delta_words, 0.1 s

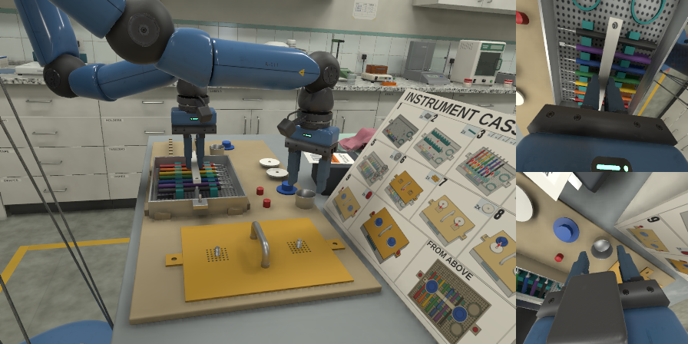R 119 288 665, 0 100 0, 85 0 -53, 54. L -131 288 746, 0 100 0, -97 0 -23, 15. Base. Camera 355, 2 38 93, 100 -6 0

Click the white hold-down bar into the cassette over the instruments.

R left 1 down 12 L down 4 near 1 close 15 B500500500
